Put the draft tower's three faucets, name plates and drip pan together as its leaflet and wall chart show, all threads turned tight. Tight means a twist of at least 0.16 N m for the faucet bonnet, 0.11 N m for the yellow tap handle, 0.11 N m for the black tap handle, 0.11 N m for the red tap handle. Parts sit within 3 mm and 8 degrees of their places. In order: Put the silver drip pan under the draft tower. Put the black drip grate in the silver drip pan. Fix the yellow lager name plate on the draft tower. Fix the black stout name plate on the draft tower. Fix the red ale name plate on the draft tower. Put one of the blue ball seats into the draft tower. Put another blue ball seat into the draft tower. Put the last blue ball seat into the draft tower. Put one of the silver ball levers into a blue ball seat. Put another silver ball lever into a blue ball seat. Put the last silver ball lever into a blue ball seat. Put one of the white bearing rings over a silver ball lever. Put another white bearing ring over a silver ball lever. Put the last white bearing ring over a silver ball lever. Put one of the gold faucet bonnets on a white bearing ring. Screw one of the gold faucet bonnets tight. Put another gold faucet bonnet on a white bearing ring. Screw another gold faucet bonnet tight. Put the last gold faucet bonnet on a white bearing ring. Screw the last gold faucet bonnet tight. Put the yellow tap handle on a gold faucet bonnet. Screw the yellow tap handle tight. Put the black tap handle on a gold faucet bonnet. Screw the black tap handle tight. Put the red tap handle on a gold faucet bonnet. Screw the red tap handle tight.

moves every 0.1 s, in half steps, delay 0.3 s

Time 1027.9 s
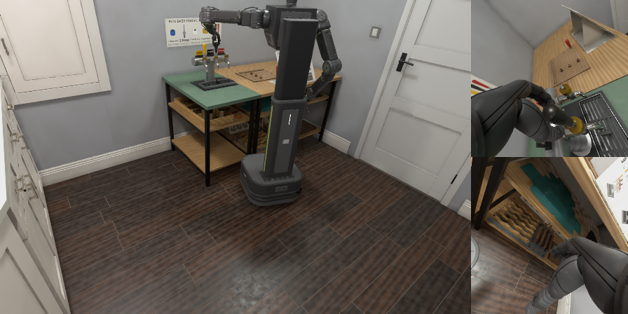C533 R656715763520598498461510592081t513490603i518589604m503590605r489590602l476588586e668611698 L473610818499600498456497410037t513485605i520436606m506436605r492466555l482467548e465550727

L504496503504378500500
L502496504504370503500
L501494502504386503500
L501494502505426504500
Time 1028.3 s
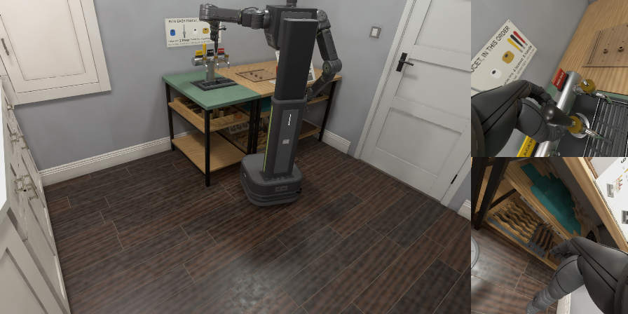C533 R656715763520598498461510592081t513490603i518589604m503590605r489590602l476588586e668611698 L474610818500600498515498401037t513485605i520436606m506435605r492466556l483468550e464547724

hold
hold
hold
hold
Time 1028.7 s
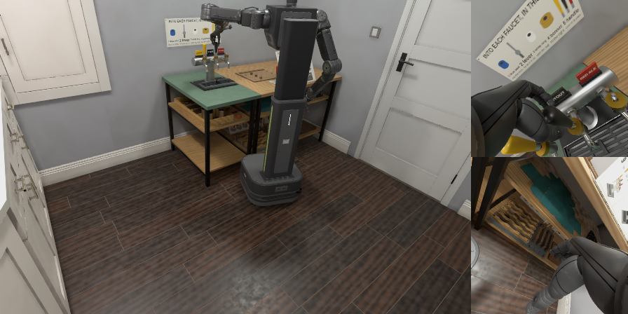C533 R657715763520598498461510592081t513490603i518589604m503590605r489590602l476588586e668611699 L474609819500600501567500425037t513485605i520436606m506435605r492466556l483468550e466547730

Lt500497500i500504500m500502500
L504498498t500495500i500506500m500505500
Lt500495500i500506500
Lt500495500i500506500m500505500
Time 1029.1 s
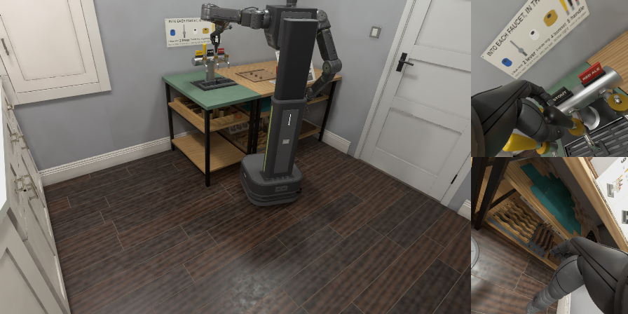C533 R656715763520598498461510592081t513490603i518589604m503590605r489590602l476588586e668611698 L474609819500600501568501427036t513485605i520437606m506436605r492466556l483468550e466547731

Lt499495500i500506500m500505500
L504498498500508500500t499500500i500502500
L504498498499546498500i500501499m500505500
L503500496497590499500t501490498i499506498m499503499r499500499l500500499
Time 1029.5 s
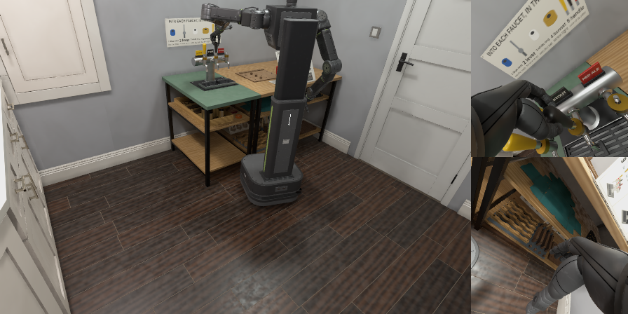C533 R656715763520598498461510592081t513490603i518589604m503590605r489590602l476588586e668611699 L474609819500600501568501427025t513480605i520443606m506442605r492466556l483468550e466547731

L500500496498618501500t502480495i499510498m499505498r499500497l500500498
L500498496502626499500t502474491i498513496m499507496
L497498499504624498500m500508497l501500498
L498498501504620498500t501477492i498515495m500510496r500500498l501500498
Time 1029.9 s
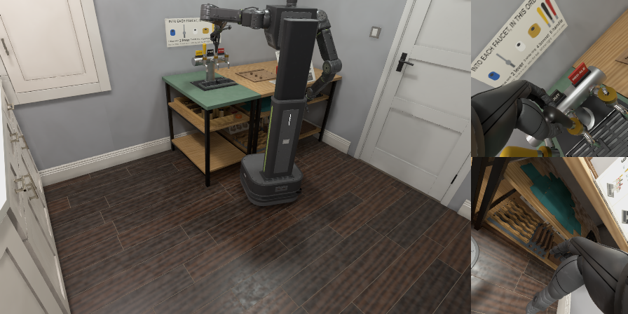C533 R657715763520598498461510592081t513490603i518589604m503590605r489590602l476588586e668611699 L474610818500600498534498406022t513479605i520444606m505444605r491466555l482468549e465548726

L499498503504622500500r500500498e508518532
L501498502504630498500r500500498l500500498
L504496503504620498500
L505496502504582495500r500500498l500500498
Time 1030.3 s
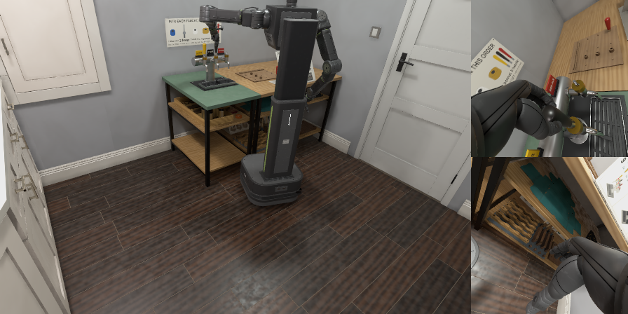C533 R656715763520598498461510592081t513490603i518589604m503590605r489590602l476588586e668611699 L474610818499600498473498404021t513478604i521444606m505444605r491466552l483467547e464549724

L506496499503542496500
hold
Lr500499498l500499499
hold
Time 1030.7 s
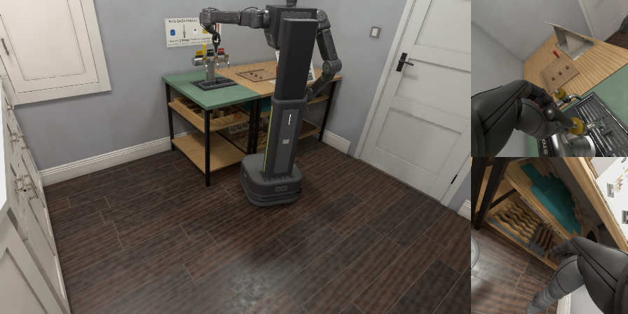C533 R656715763520598498461510592081t513490603i518589604m503590605r489590602l476588586e668611699 L473610819500600500422500438021t513478604i521445606m505444605r492467550l482467545e468553735

hold
hold
L503496501
hold
hold
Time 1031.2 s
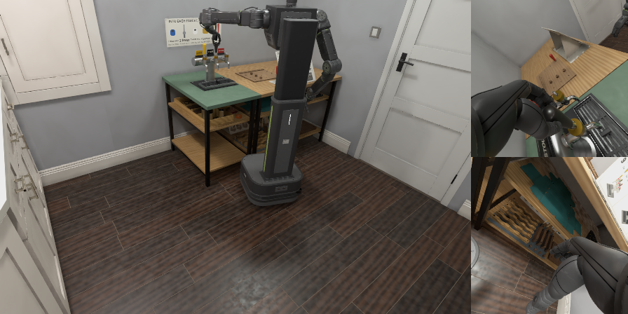C533 R656715763520598498461510592081t513490603i518589604m503590605r489590602l476588586e668611698 L474609818500600500421500439021t513478604i521445606m505444605r492466548l482466544e468553735

hold
Lt501486496i498509498m500506498r500499499l500499500
Lt500498500i500502500m500501500r500500499l500499500
Lt500501500i500499500m500499500r500501500l500501500
Lt500501500i500499500m500499500r500501501l500501500
Lt500501500i500498500m500498500
Lt500502500i500498500m500497500
Lt500506499i500492499m500493499r500500501l501500501
Lt500505500i499493499m500494500r500500503l501500503
Li499496499m500497500r500501503
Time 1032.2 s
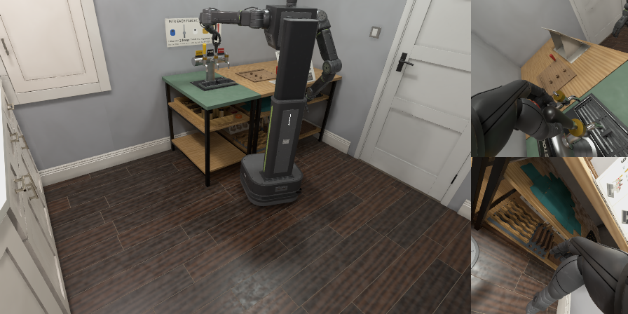C533 R656715763520598498461510592081t513490603i518589604m503590605r489590602l476588586e668611699 L474609819500600500421500439026t513481605i521442606m505441605r492466548l481467544e468553735

Li499499500r500499504l500500504
L502498499500482500500r500499503
L501498497498440501500r500499503l500500503e484484457
L501498497499400503500m501500500
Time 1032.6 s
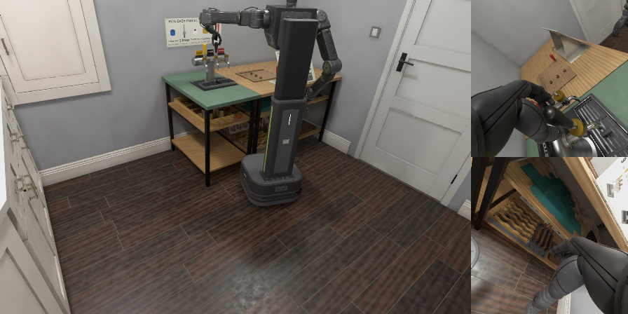C533 R656715763520598498461510592081t513490603i518589604m503590605r489590602l476588586e668611699 L474609819500600500421500439037t513486605i520436605m505435605r492467551l482467546e468553735

L503498496501382502500
L505496497504380500500r500501501
L506496499505382497500
L507496501504382498500
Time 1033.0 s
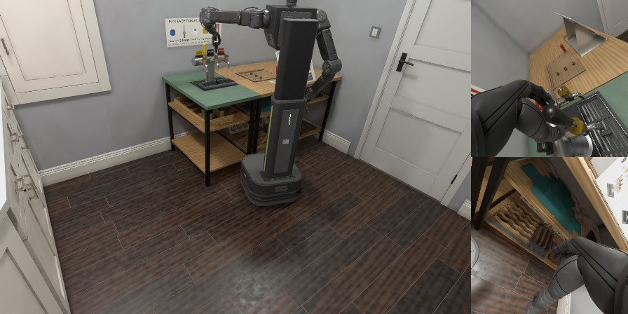C533 R656715763520598498461510592081t513490603i518589604m503590605r489590602l476588586e668611699 L473610819499600498440498420038t513486605i520436605m505436605r492466555l482467550e466551730

L504496503504378500500
L502496504504368503500
L501494502504386503500
L501494502504426503500
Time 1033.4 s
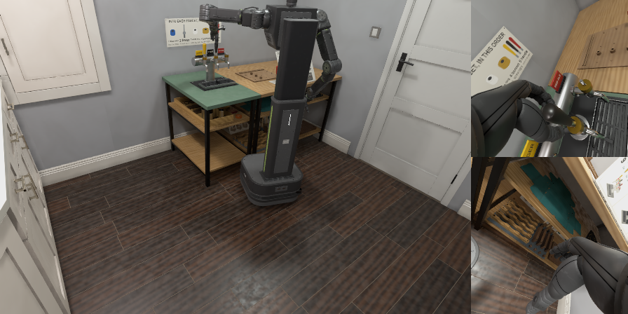C533 R656715763520598498461510592081t513490603i518589604m503590605r490590602l476588586e668611699 L474610818501600498515498401038t513486605i520436605m506436605r492467556l482467550e464547725

hold
hold
hold
hold
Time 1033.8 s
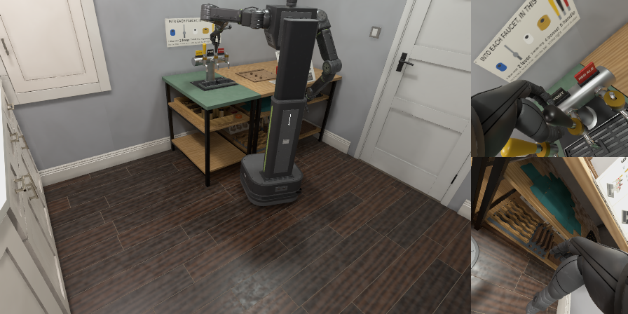C533 R657715763520598498461510592081t513490603i518589604m503590605r489590602l476588586e668611699 L474609819501600500565500424038t513486605i520436605m506436605r492467556l482467550e466548730

hold
hold
hold
L503500496
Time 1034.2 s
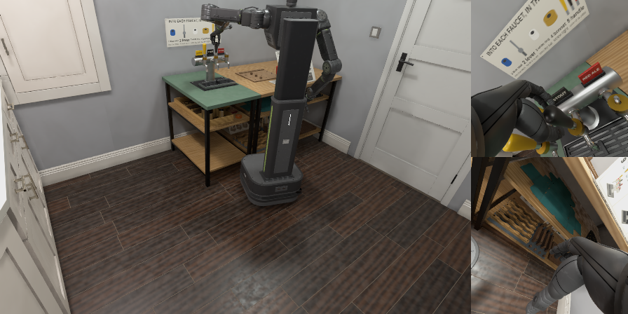C533 R656715763520598498461510592081t513490603i518589604m503590605r489590602l476588586e668611699 L474609819500600500568500427038t513486605i520436605m506436605r492467556l482467550e466548731

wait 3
L503498501t500497500i500503500m500503500
L505498502t500494500i500505500m500505500
Li500505500
Lt500495500i500505500m500505500
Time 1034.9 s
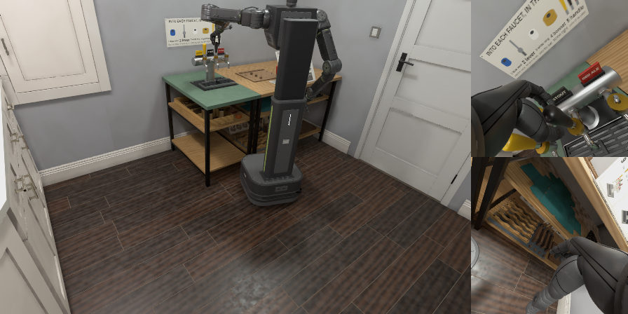C533 R656715763520598498461510592081t513490603i518589604m503590605r489590602l476588586e668611699 L474609819500600500568500427037t513486605i520436605m506436605r492467556l482467550e466548731

Lt500495500i500505500m500505500
L502498499500508500500t500495500i500505500m500505500
L501498497500546500500t500499500i500501500m500501500
L500500496500590500500t501490498i499504499m499503499r500500499
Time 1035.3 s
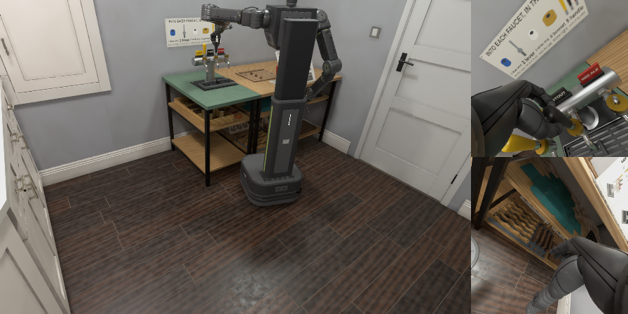C533 R656715763520598498461510592081t513490603i518589604m503590605r489590602l476588586e668611699 L474609819500600500568500427026t513480605i520442605m506442605r492467556l482467550e466548731

Re502500499 L501500493500618500500t501481494i499507498m499507497r500500498l500500498e487498450
L498498492502626499500t501476491i499511496m499510495r500500497l501500498
L497498495503624501500t501478492
L497498499504624500500t500478492i498513496m500512496r500500498l501500498
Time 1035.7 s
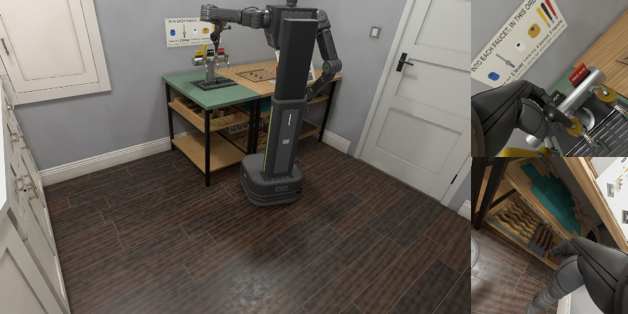C533 R657715763520598498461510592081t513490603i518589604m503590605r489590602l476588586e668611699 L475610819500600498534498406022t514478605i520444606m505443605r492467555l482467549e465548726

L499496503504626498500i498512497r500500498
L501496502504632498500r500500498l500500498
L504496503504618495500
L505496502504580495500r500500498l500500498
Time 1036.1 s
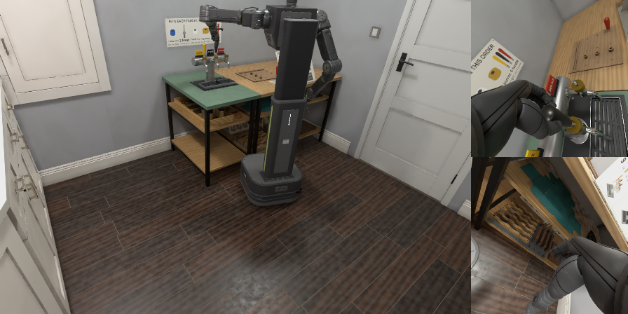C533 R656715763520598498461510592081t513490603i518589604m503590605r489590602l476588586e669611699 L474610818499600498472498404021t514477604i520444605m505443605r492467552l483467547e464549724

hold
hold
Lr500499498l500499499
hold
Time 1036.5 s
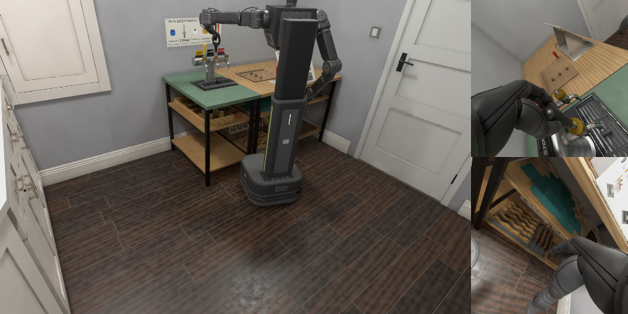C533 R656715763520598498461510592081t513490603i518589604m503590605r489590602l476588586e669611699 L474610819500600500422500437021t513477604i520444605m505443605r492467550l482467545e467553734

hold
hold
Lt500478492r499499499l500499499
L504496498
hold
